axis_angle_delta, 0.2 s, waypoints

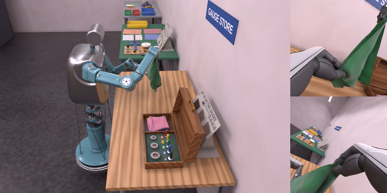R 550 -43 409, 11 51 -85, 31 80 52, 0, tips 16 43 125, 23 52 126, 5 48 125. L 493 29 213, 32 -88 -35, -95 -30 -11, 0, tips 15 -41 125, 24 -49 125, 7 -49 125. Base. Camera 368 -1783 1143, 5 84 -53, 100 -5 0

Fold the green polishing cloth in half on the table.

right position: -0.3 -1.1 -0.5; rotation: 0.16 0.24 -0.96 6.3; thumb: 0.2 2.3 -1.0; index: -0.2 -1.2 -0.5; middle: 0.0 -1.1 -0.6
left position: 0.0 1.2 0.6; rotation: 1.00 -0.07 0.00 6.5; gripper: 0.0; thumb: 0.2 -2.3 -1.0; index: -0.3 1.1 -0.5; middle: -0.2 1.0 -0.6
base: 0.0 0.0 0.0
